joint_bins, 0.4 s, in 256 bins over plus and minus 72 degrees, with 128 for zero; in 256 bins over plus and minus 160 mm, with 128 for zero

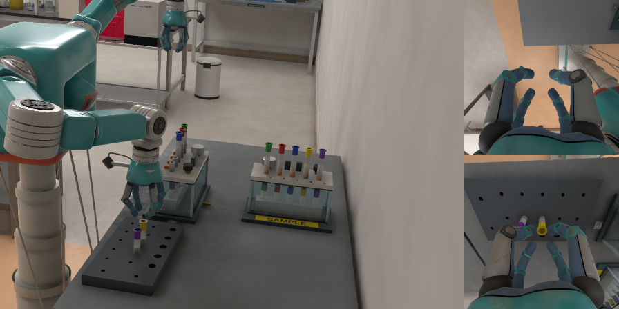R joints 60 79 -65 126 -95 82 -157, 361 -319 935, -1 -1 -100, 79 62 -1, 29, tips 0 -21 123, 21 0 123, 0 21 123, -22 0 123. L joints 76 106 -49 115 -63 105 -18, 321 439 1169, -1 0 -100, 62 -78 0, 36, tips 0 25 123, 25 0 123, 0 -25 123, -25 0 123. Torso joints 465. Base. Camera 564 -1541 1555, -1 93 -36, 100 4 8

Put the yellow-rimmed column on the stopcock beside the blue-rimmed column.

123 126 126 126 122 123 128 60 128 128 128 128 128 128 128 128 128 128 128 128 128 128 128 128 128 128 128 73 128 128 128 128 128 128 128 128 128 128 128 128 128 128 128 128
